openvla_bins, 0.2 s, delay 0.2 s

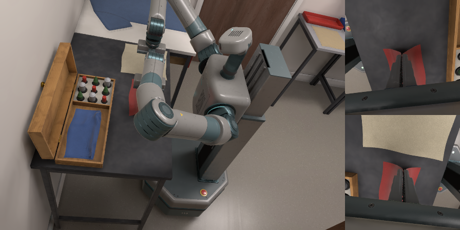R -132 -227 1427, -23 61 76, 97 13 19, 3. L -129 -48 1283, -23 61 76, -97 -13 -19, 3. Base. Camera 1054, 23 -61 -76

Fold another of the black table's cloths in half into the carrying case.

128 124 105 128 124 131 6 129 124 105 129 124 131 4 128 128 128
